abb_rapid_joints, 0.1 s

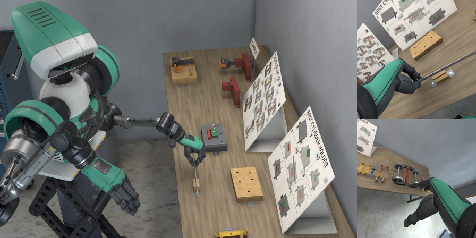R joints 52 78 -6 104 81 -101 15, 407 -437 487, 0 0 -100, 100 0 0, 96, tips 15 -12 123, 21 106 124, 4 106 125, -13 107 122, -28 104 102. L joints -11 17 -10 127 -9 -82 40, 391 230 78, 2 -1 -100, -91 -40 -1, 0, tips 15 -40 124, 23 -51 126, 6 -52 124, -10 -40 59, -21 -39 53. Torso joints 385. Base. Camera 937 -1314 1425, -30 77 -57, 94 34 -4
T_ROB_R: MoveAbsJ [52.4,78.4,-6.2,103.7,81.0,-100.9,14.9], vmax, fine, tool0;
T_ROB_R: g_MoveTo 96.0;
T_ROB_R: Set_thumb [14.9,-12.0,123.1];
T_ROB_R: Set_index [21.1,105.6,124.2];
T_ROB_R: Set_middle [3.9,106.3,125.3];
T_ROB_R: Set_ring [-12.5,106.7,121.6];
T_ROB_R: Set_little [-28.2,104.4,102.2];
T_ROB_L: MoveAbsJ [-10.9,16.7,-10.0,127.0,-9.4,-82.3,40.3], vmax, fine, tool0;
T_ROB_L: g_MoveTo 0.0;
T_ROB_L: Set_thumb [14.8,-39.9,123.8];
T_ROB_L: Set_index [23.4,-51.3,125.9];
T_ROB_L: Set_middle [5.8,-52.4,124.2];
T_ROB_L: Set_ring [-9.8,-39.9,59.1];
T_ROB_L: Set_little [-21.0,-39.1,53.4];
Set_torso [385.4];
Set_base [0.0,0.0,0.0];

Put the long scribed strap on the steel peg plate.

T_ROB_R: MoveAbsJ [52.4,78.4,-6.2,103.8,81.1,-101.0,15.0], vmax, fine, tool0;
T_ROB_L: MoveAbsJ [-14.7,20.3,-1.3,130.2,-1.8,-80.5,36.7], vmax, fine, tool0;
T_ROB_L: Set_thumb [17.0,-56.3,117.6];
T_ROB_L: Set_index [20.9,-41.2,121.8];
T_ROB_L: Set_middle [5.4,-47.1,121.0];
T_ROB_L: Set_ring [-9.8,-40.9,57.1];
T_ROB_L: Set_little [-21.0,-40.1,51.4];
Set_base [-0.1,-0.1,0.0];
